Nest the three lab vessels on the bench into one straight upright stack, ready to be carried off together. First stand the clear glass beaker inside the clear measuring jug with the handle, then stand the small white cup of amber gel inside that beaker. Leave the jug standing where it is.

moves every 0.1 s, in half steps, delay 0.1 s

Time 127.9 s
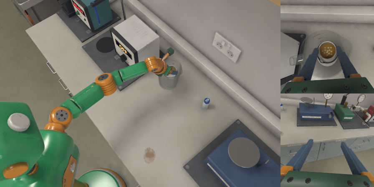C561 R472700214583550523533486407080e396714193 L525747418540581543573500432052e455698370

L498510499
hold
hold
hold
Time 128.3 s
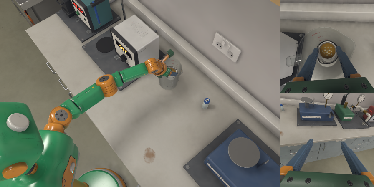C561 R472700214584550523533486407080e396714193 L525749419540581544573500432052e456699369

L499502497500500500507
hold
L499502497
L498502499
L498490499
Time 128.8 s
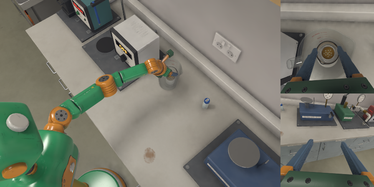C561 R472700213584550523533486407080e396714193 L525749418540580544573500432057e456699369

L497466497
L495442496
L491424495
L483418487
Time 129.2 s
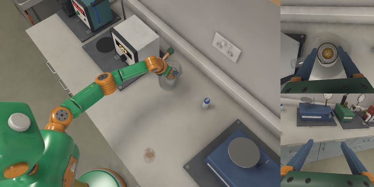C561 R472700214583550522533486407080e396714193 L525743418540581543573500432059e455697371

L474420478499500502500
L464426465
L453434455
L444448445497498501500
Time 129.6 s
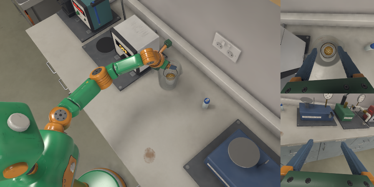C561 R472700214584550522533486407080e396714193 L521727414540581543573500432059e450693375

L439466441
L445482447
L457496460
L473502475
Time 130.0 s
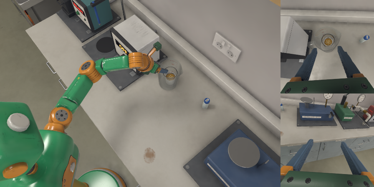C561 R472700214584550522533486407080e396714193 L510719402540581543574500432059e440690381

hold
hold
L498500499499500502500
hold
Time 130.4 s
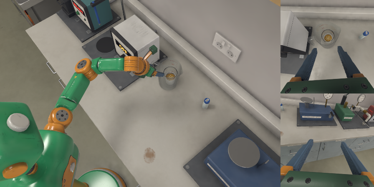C561 R472700214583550522533486407080e396714193 L507719399539582542574500432059e437689382

hold
hold
hold
hold
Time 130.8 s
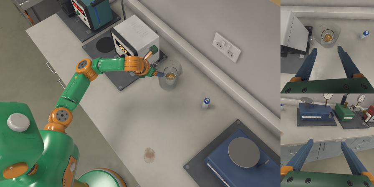C561 R472700214584550523533486407080e396714193 L507719399539582542574500432059e438689382

hold
hold
hold
hold
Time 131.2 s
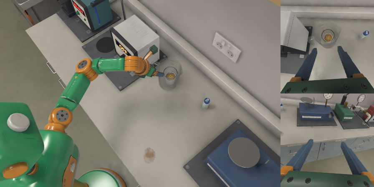C561 R472700214584550522533486407080e396714193 L507719399539582542574500432059e438689382

done
